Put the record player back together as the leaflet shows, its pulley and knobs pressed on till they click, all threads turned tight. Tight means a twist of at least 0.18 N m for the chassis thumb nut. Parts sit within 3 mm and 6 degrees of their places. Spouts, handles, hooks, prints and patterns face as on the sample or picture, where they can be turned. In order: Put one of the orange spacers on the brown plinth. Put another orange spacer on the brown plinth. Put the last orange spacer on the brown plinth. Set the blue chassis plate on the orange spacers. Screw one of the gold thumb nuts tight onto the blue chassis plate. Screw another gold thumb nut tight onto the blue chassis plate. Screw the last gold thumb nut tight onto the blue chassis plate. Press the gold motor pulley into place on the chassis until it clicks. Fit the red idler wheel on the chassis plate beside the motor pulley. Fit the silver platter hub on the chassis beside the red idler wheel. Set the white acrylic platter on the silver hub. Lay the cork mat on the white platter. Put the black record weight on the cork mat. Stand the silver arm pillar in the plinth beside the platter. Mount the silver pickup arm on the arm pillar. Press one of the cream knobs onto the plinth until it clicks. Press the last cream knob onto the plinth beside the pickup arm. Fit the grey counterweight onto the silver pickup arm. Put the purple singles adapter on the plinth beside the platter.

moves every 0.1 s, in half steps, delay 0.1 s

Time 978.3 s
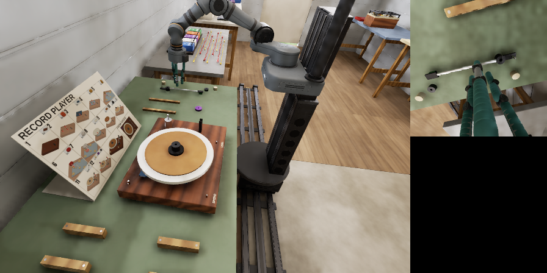C541 R470650544500600500407500463034e521546548

R500500500
R500500500
R500502500
R504512499
R506522498
R506536498
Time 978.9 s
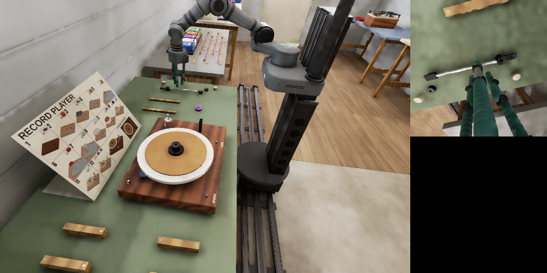C541 R471652543500600500407500463034e521547548

R501542497
R499534498
R499520498500500500466
R500508500
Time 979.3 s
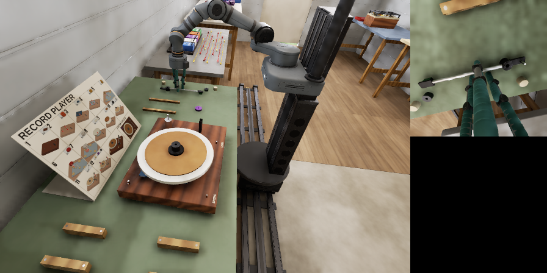C541 R471659543500600500407500463034e519551547

R500504500
hold
hold
hold
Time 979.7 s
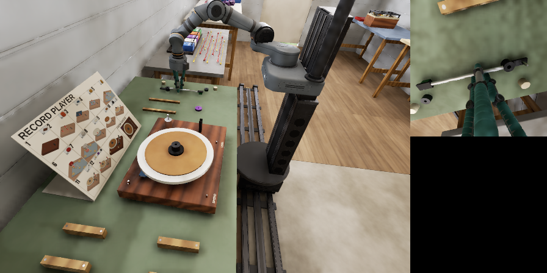C541 R471660543500600500407500463016e519552547

hold
hold
hold
R499478498
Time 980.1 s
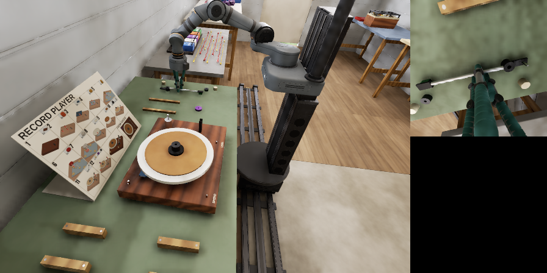C541 R471660543500600500407500463015e519552547

R501456491
R505440462
R508438431
R510450407
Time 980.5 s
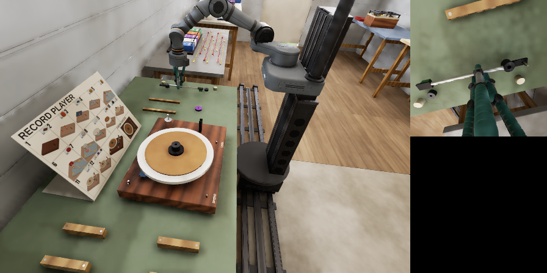C541 R472650538499600499407499463014e522544543

R512464393500502500500
R512472389
R512474389e509496437
R511474391
